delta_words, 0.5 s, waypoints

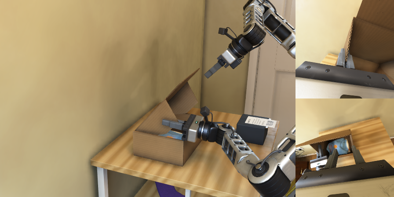R 230 355 1267, -63 72 29, 42 0 91, 43. L 63 499 1145, -93 -9 34, 35 -6 93, 3. Base. Camera 652, 0 34 94, 100 0 0

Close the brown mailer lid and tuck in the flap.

R left 35 up 45 near 20 tipnear 8 tipright 16 open 7 L down 1 tipaway 0 open 2 B500500500
